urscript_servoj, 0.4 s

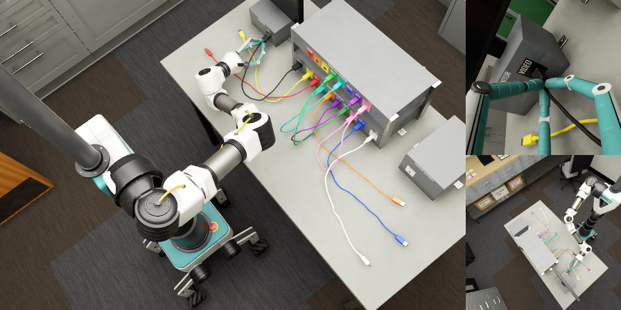R joints 70 -8 -123 75 -3 -73 -61, 671 257 44, 93 18 -32, -31 -7 -95, 3, tips 0 -5 197, 6 6 198, -7 6 199. Torso joints 396. Base. Camera 144 -611 1428, 11 38 -92, 79 -60 -15
servoj([1.2250, -0.1321, -2.1487, 1.3045, -0.0607, -1.2813, -1.0570])
rq_move(251)
set_thumb([0.000, -0.005, 0.197])
set_index([0.006, 0.006, 0.198])
set_middle([-0.007, 0.006, 0.199])
set_torso([0.396])
set_base([0.000, 0.000, 0.0000])

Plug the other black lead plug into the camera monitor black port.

servoj([1.1667, -0.2819, -2.1097, 1.1070, 0.0613, -1.4092, -1.0579])
rq_move(250)
set_thumb([0.000, 0.004, 0.194])
set_index([-0.009, -0.005, 0.192])
set_middle([0.009, -0.005, 0.192])
set_base([0.000, 0.000, 0.0001])
